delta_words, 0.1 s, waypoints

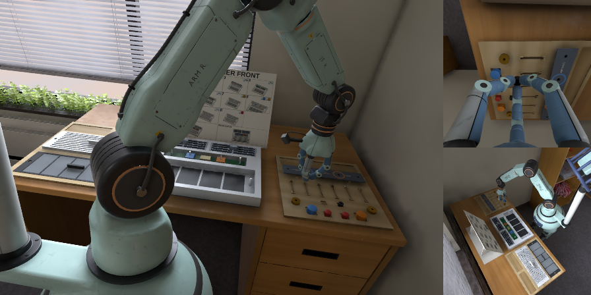R 294 467 602, 1 100 1, 59 -1 81, 10, tips 0 -13 146, 12 6 146, -11 6 147. Base. Camera 562, 4 54 84, 100 -7 0

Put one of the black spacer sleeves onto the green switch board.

R left 109 away 40 ccw 1 close 10t500505498i494496497m507496496 B500500500
